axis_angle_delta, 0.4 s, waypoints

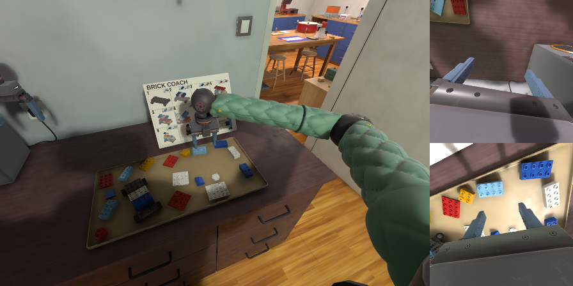R 722 -94 83, 0 0 -100, 5 -100 0, 71. L 775 520 262, 0 0 -100, 0 100 0, 110. Camera 146 -14 606, 73 -16 -66, -21 -98 0

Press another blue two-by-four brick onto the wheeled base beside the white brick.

right position: 5.7 -8.6 -2.4; rotation: 0.00 0.02 -1.00 7.7; gripper: 7.2
left position: 0.0 0.0 0.0; rotation: 0.66 -0.75 0.01 0.1
